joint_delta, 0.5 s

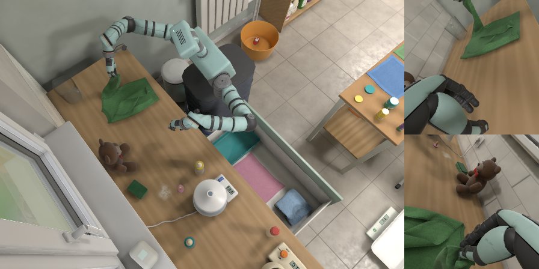R joints 117 64 -53 81 133 -102 35, 609 -145 457, -1 0 -100, 69 73 -1, 0, tips 13 32 105, 18 42 105, 4 40 105. L joints 115 108 -71 114 144 -79 12, 489 295 379, 0 0 -100, -69 72 0, 23, tips 13 -22 104, 17 -57 105, 3 -57 106. Torso joints 96. Base. Camera 732 912 1883, -20 -32 -93, -82 57 -1

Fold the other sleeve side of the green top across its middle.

R545402455463439539555500t505540474i497474484m501487492 L499500499500499502498501t500500500i500500500m500500499 B500500500
